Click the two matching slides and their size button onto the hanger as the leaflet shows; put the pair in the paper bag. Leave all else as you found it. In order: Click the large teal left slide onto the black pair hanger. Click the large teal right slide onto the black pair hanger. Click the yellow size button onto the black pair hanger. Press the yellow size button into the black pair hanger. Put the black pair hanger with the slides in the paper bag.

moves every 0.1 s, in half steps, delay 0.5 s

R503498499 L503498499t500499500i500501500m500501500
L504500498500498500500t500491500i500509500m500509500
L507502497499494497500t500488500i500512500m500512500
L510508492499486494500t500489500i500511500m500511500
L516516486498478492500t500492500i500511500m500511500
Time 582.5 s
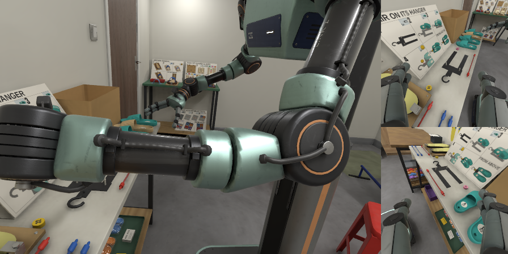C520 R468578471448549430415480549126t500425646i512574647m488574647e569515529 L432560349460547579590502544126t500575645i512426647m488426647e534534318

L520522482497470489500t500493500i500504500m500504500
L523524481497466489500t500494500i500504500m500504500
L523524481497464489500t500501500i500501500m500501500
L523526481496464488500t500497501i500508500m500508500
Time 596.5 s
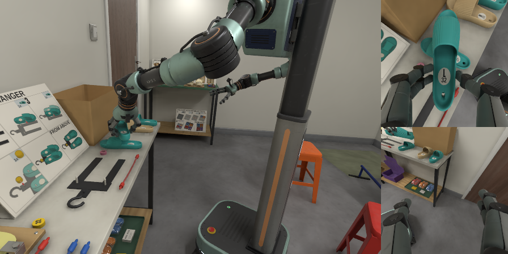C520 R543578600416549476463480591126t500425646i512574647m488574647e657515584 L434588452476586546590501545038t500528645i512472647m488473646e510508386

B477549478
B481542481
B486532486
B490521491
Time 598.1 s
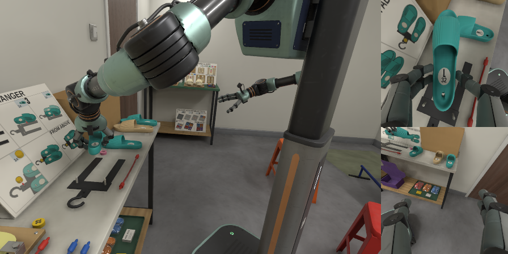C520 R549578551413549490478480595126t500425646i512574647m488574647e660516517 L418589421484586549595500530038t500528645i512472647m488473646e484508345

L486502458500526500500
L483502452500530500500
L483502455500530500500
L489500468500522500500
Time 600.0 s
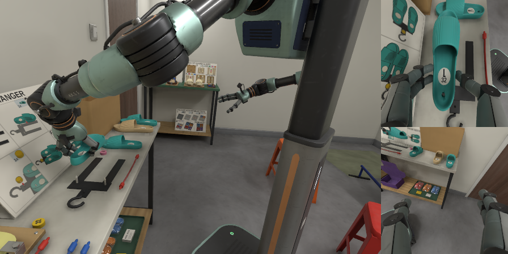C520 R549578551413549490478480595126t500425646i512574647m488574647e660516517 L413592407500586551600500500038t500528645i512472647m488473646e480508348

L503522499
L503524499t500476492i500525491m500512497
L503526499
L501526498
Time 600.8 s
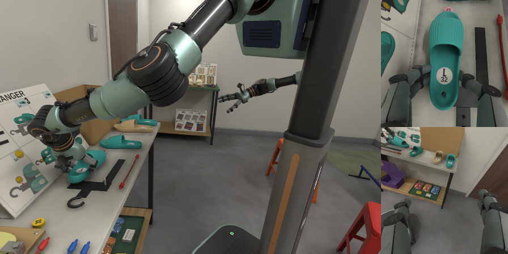C520 R549578551413549490478480595126t500425646i512574647m488574647e660516517 L412607406500586551600500499045t500532646i512469647m488470646e481520359

hold
L503514499
L503502499
L503492499
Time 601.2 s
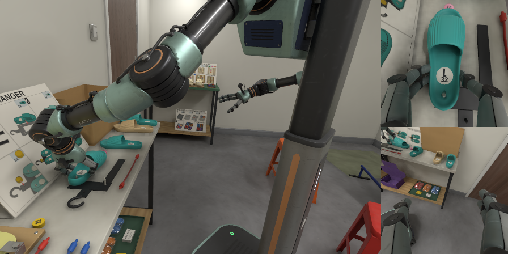C520 R550578551413548490478480595126t500425646i512574647m488574647e660516517 L412608406500585552600501499047t500533645i512468646m488469646e480521362

L503488499
L503488499500502500500
hold
hold
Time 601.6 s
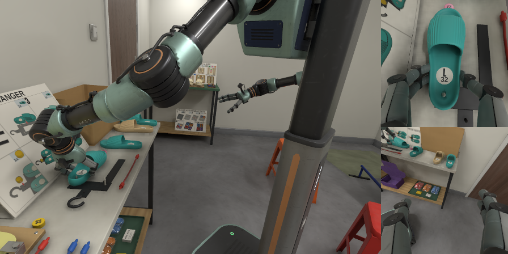C520 R549578551413549490478480595126t500425646i512574647m488574647e660516517 L412608405500586552600501499049t500534645i512468647m488467646e480521362

hold
hold
hold
hold
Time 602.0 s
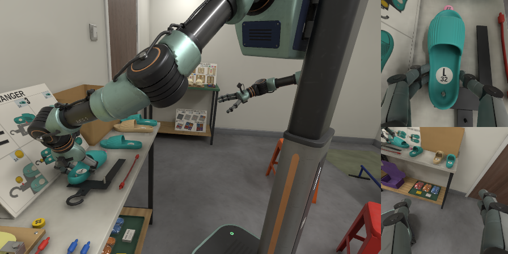C520 R549578551413549490478480595126t500425646i512574647m488574647e660516517 L412607405500586551600500499051t500534645i512466647m488466647e481520360

L503504499t500485497i500515497m500511498
L503510499t500499500i500501500m500501500
L502508501t500501500i500499500m500499500
Lt500501500i500498500m500497500
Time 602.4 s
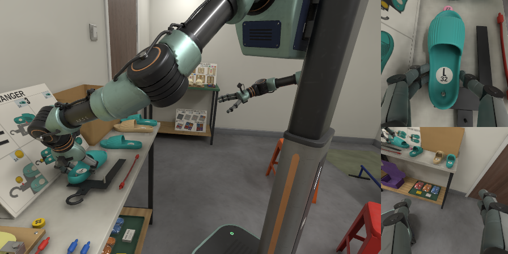C520 R549578551413549490478480595126t500425646i512574647m488574647e660516517 L412606405500586551600500499053t500535645i512465647m488465647e481520360

Lt500502500i500497500m500496500
Lt500506500i500493500m500493500
Lt500506500m500495500
L501498498t500504500i500497500
Li500500499
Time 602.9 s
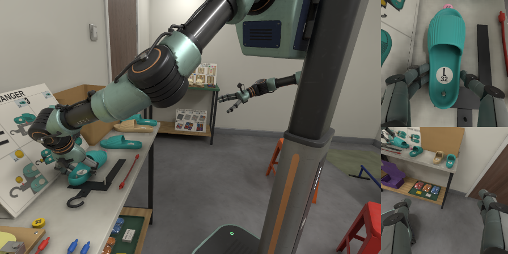C520 R549578551413549490478480595126t500425646i512574647m488574647e660516517 L412608405500586552600500499057t500538646i512463647m488464647e481521361

L499496497
hold
hold
hold
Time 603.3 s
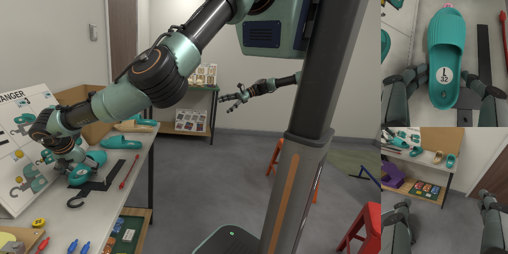C520 R549578551413549490478480595126t500425646i512574647m488574647e660516517 L412608406500586551600500499068t500543646i512457648m488459647e481521361

L502490497
L500476496
L501454491
L502438489500498500500
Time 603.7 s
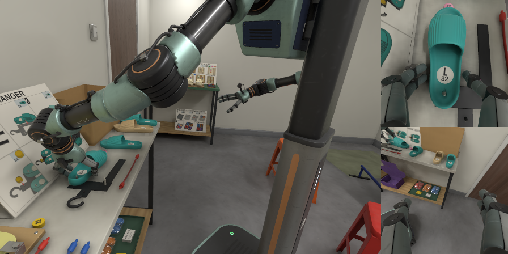C520 R549578551413549490478480595126t500425646i512574647m488574647e660516517 L412608405500586551600500499069t500544646i512457647m488458647e480521361

L501432494500494500500
L503440502500486500500
L504458517501478498500
L504478528501470498500
L501490536502466501500
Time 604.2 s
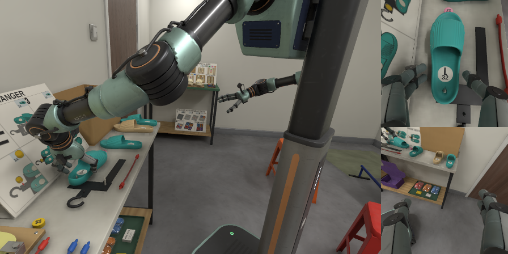C520 R549578551413549490478480595126t500425646i512574647m488574647e660516517 L411603405500586551600500499069t500544646i512457647m488458647e481518357

L502496539502464501500
L501498540500462500500
L501498540500462500500
L501496540502462501500
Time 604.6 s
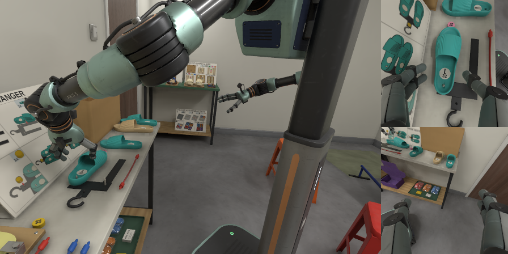C520 R549578551413549490478480595126t500425646i512574647m488574647e660516517 L411591405496586551600500509069t500544646i512457647m488458647e480507347

L501498540502462501500
L500498542500460500500
L501498540500462500500
L502496539500462500500
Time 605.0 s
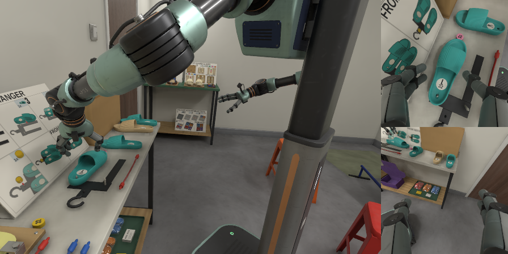C520 R549578551413549490478480595126t500425646i512574647m488574647e660516517 L411590412484586549595500530069t500544646i512457647m488458647e482508346

L501498540500462500500
L499498539500462500500
L499498539500462500500
L499498539500462500500
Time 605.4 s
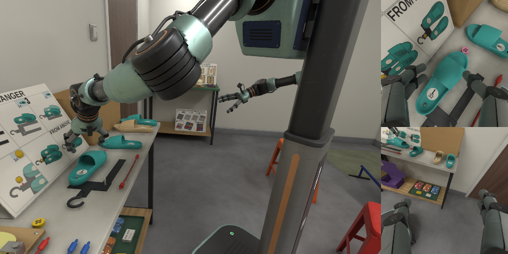C520 R549578551413549490478480595126t500425646i512574647m488574647e660516517 L411590422470586542581500559069t500544646i512457647m488458647e486515349

L501498540500462500500
L501496540499462502500
L500496542499462502500
L499498539500464500500
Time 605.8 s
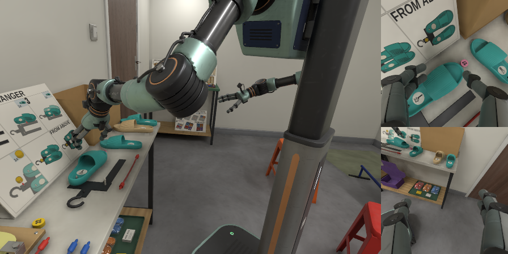C520 R549578551413549490478480595126t500425646i512574647m488574647e660516517 L410590430460586532562500578069t500544646i512457647m488458647e491525358

L499498539500462500500
L500498535500466500500
L501498533500470500500
L501498522500478500500
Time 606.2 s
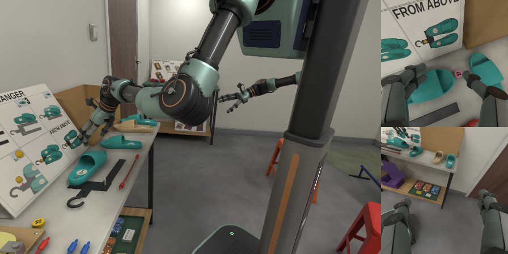C520 R549578551413549490478480595126t500425646i512574647m488574647e660516517 L410590439453586520538500593069t500544646i512457647m488458647e496536373

L501498514499486502500
L501498506
L502500501500498500500
hold
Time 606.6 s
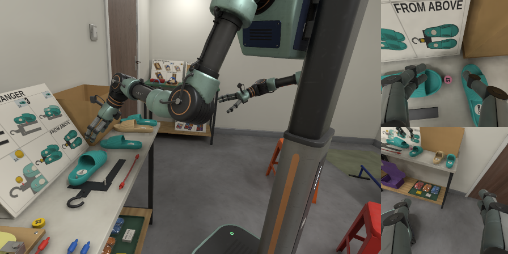C520 R549578551413549490478480595126t500425646i512574647m488574647e660516517 L409590447449586507513500599069t500544646i512457647m488458647e499541390

hold
B500499499
B503492491
B509480477
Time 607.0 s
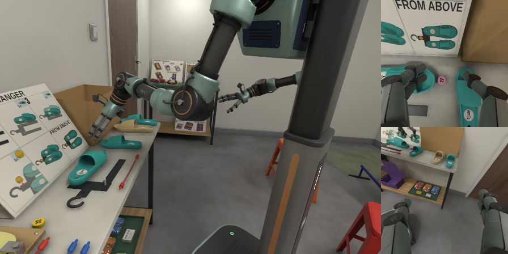C520 R549578551413549490478480595126t500425646i512574647m488574647e660515517 L410590450448586501501500600069t500544646i512457647m488458647e500542398

L503496502 B515466462
B518454449
B521446441
B521445440
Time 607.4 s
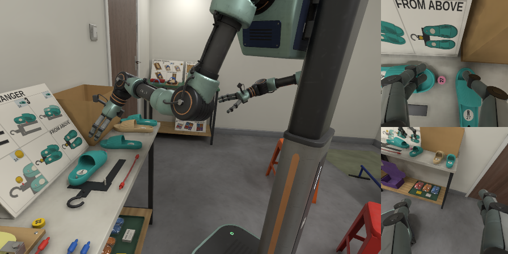C520 R549578551413549490478480595126t500425646i512574647m488574647e660515517 L410590451448586500501500600069t500544646i512457647m488458647e500542398

B520448442
B516457452
B512469464
B506484481
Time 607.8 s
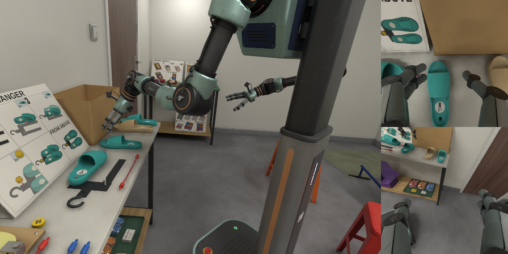C520 R565577565413549499488480597126t500425646i512574647m488574647e673516521 L416590479449586506511499599069t500544646i512457647m488458647e501542419

hold
hold
hold
hold
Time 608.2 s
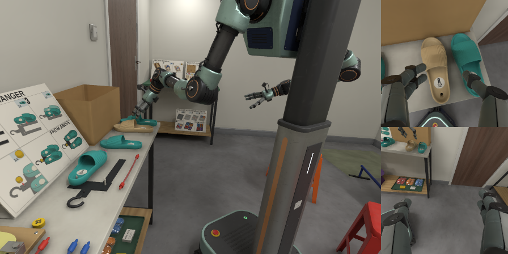C520 R597579588414549513504481598126t500425646i512574647m488574647e695515525 L436590528450586514527501596069t500544646i512457647m488458647e509542452

hold
hold
hold
hold
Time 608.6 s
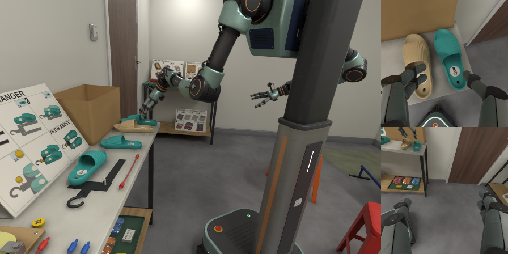C520 R603578590414549516507480598126t500425646i512574647m488574647e699515525 L441590535451586515530500595069t500544646i512457647m488458647e511542458

L499500497t500501500i500499500m500499500
L501500503500496500500t500509500i500491500m500490500
L503502511500490500500t500511500i500489500m500489500
L504506521500480500500
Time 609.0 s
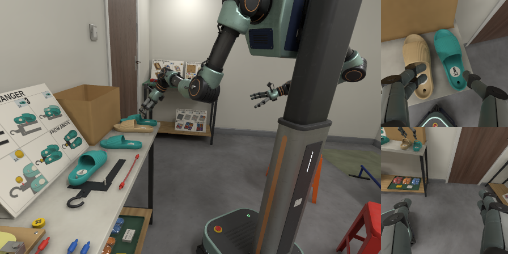C520 R603578591414549516507480598126t500425646i512574647m488574647e699516525 L441590535451586515530500595069t500544646i512457647m488458647e511542458

L504510528500472500500
L506512532500468500500
L504512531500470500500
L504508524500478500500
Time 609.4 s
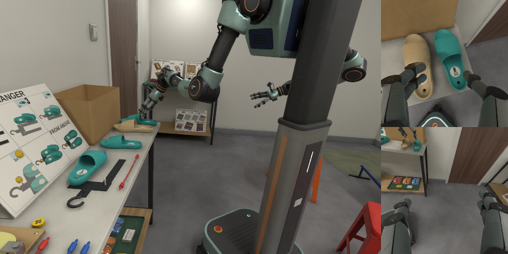C520 R603578590414549516507480598126t500425646i512574647m488574647e699515525 L440590535451586515529500596074t500546646i512455647m488455647e511542459

L503504514500486500500
hold
L501498498502498501500
L499498497
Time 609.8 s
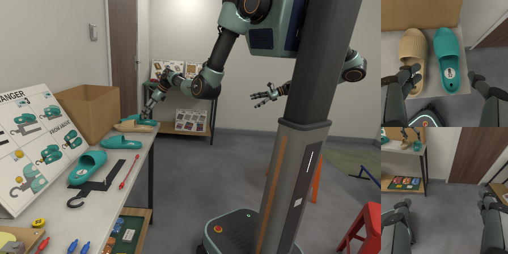C520 R603578590414549516507480598126t500425646i512574647m488574647e699515525 L441592540449586507514500599091t500555646i512447647m488447647e514542470

hold
hold
hold
hold
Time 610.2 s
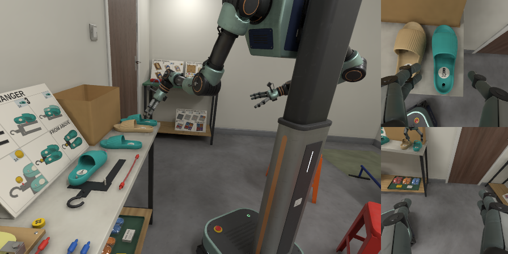C520 R603578590414549516507480598126t500425646i512574647m488574647e699515525 L442594545449586500500500600091t500555646i512447647m488447647e514540477

L499506497t500494500i500505500m500504500
L497514498
L494528499498498499500i500505500
L491538499i500505500m500504500
L493544500500498500500i500505500m500504500
L494540499t500499500i500505500m500504500
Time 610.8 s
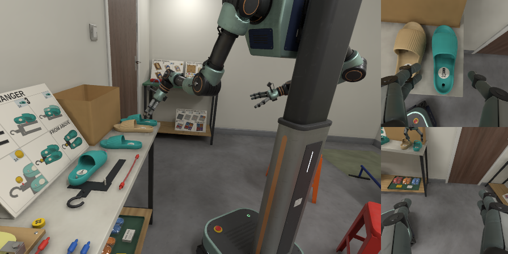C520 R603578590414549516507480598126t500425646i512574647m488574647e699515525 L442594545448586500500500600091t500555646i512447647m488447647e514540477

L498534499t500497500i500505500m500504500
L499528497t500496500i500505500m500504500
L501518498i500505500m500504500
L501510498t500497500i500505500m500505500
